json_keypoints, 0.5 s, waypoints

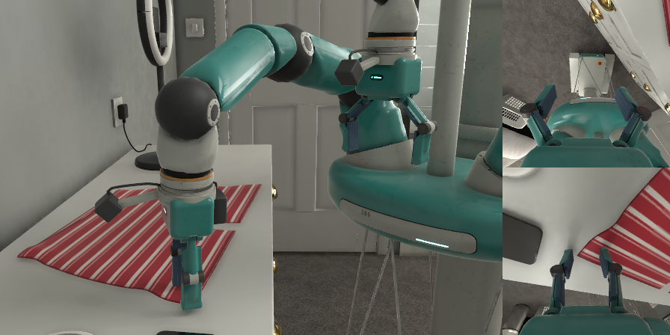R 647 -50 823, 1 -9 -100, -39 -92 8, 45. L 394 71 971, 0 0 -100, 0 -100 0, 96. Camera 951 409 1127, -65 -71 -26, -73 68 -1
{"right": {"points": [646.1, -39.9, 942.5, 659.3, -20.2, 820.4, 634.1, -80.4, 825.6]}, "left": {"points": [394.1, 71.2, 1091.5, 393.9, 13.1, 971.5, 393.9, 129.1, 971.4]}}

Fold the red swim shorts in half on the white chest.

{"right": {"points": [647.0, -40.7, 935.9, 659.6, -20.3, 813.8, 634.4, -80.5, 818.7]}, "left": {"points": [393.9, 71.2, 1091.5, 393.8, 13.1, 971.6, 393.9, 129.1, 971.5]}}
